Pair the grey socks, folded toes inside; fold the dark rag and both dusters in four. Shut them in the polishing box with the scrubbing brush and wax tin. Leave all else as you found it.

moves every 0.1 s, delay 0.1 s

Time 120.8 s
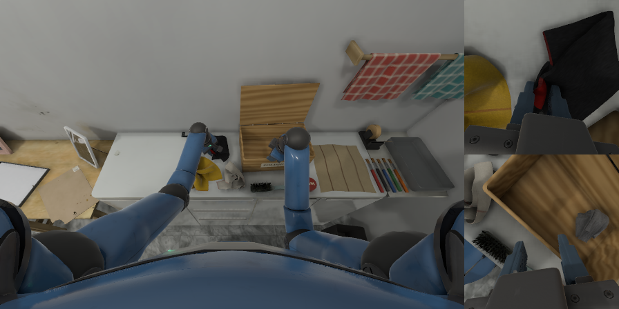C558 R546661352491593536552474581047e555649263 L476704381515598515570479568023e456636294 E500558

hold
L499501499500500500496
hold
L499502499499500500496
hold
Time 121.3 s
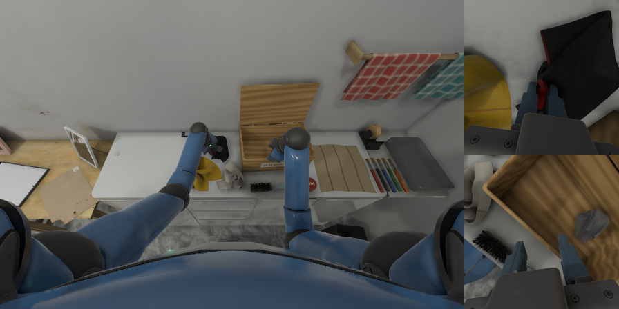C558 R546661352491593536552474581047e555649263 L475704381515598516570478568015e455636293 E500558

L500502500500500501497
hold
L500501499499500500497
hold
L500502500
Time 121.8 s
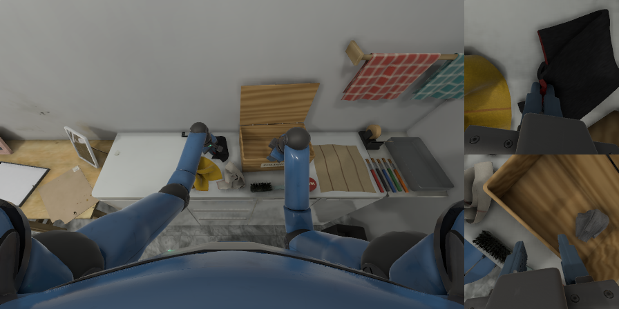C558 R546661352491593536552474581047e555649263 L476703381515598515570478568007e455636294 E500558

hold
L500502500500500500497
hold
hold
L500499500
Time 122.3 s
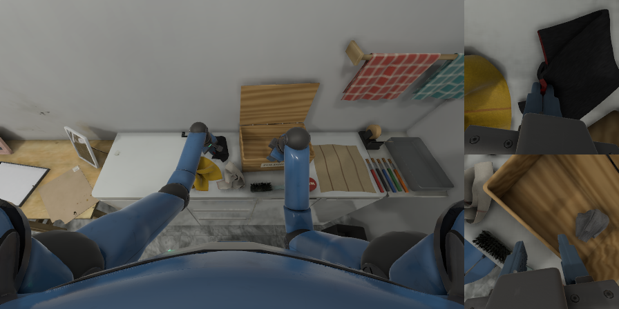C558 R546661352491593536552474581047e555649263 L476704381515598515570478568005e455636294 E500558

L500496500
L500492501499500501506
L500487502
L501485502
L501485502
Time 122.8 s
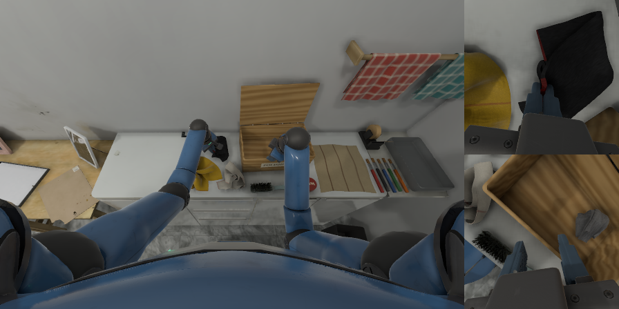C558 R546661352491593536552474581047e555649263 L476699381515598514570480569005e456635294 E500558

L501485502
L500484501
L501481501502502501500
L501478502504504502500
L502476502504504502500
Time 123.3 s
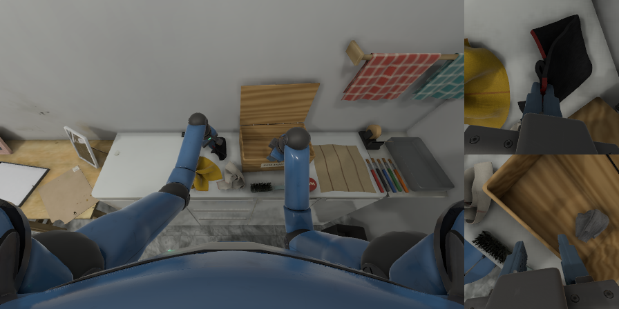C558 R546661352491593536552474581047e555649263 L476690382514598516571479567006e456635294 E500558

L502475503504504502500
L502475503504504502500
L502476502504504502500
L501475501504504502500
L501475501505505502500
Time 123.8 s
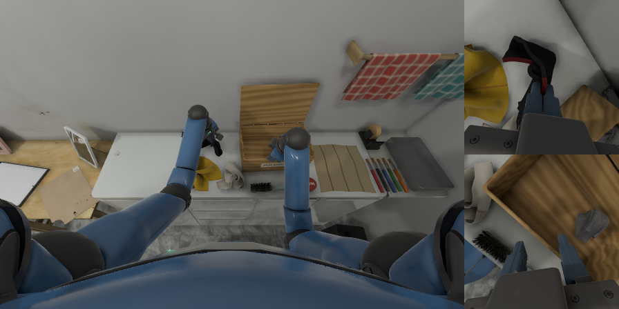C558 R546661352491593536552474581047e555649263 L477676384512597523577477559006e457636293 E500558

L501474501506508503500
L500473501507510504500
L500473501508510505500
L500473501508510505500
L500472501508510504500
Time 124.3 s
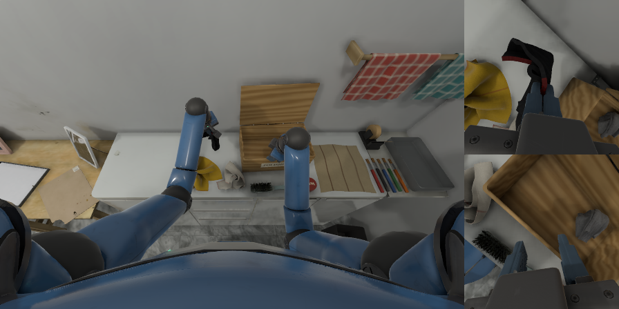C558 R546661352491593536552474581047e555649263 L477662384509594534587476543006e458636292 E500558

L500473501507509504500
L500479501506507504500
L500486500504505502500
L500493500502503501500
hold
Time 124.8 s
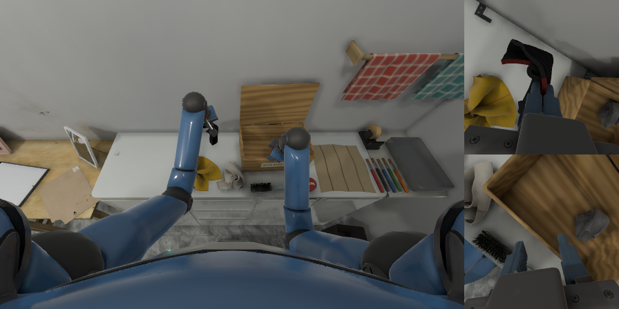C558 R546661352491593536552474581047e555649263 L477651384509590542593477529006e458637291 E500558

hold
hold
hold
hold
hold
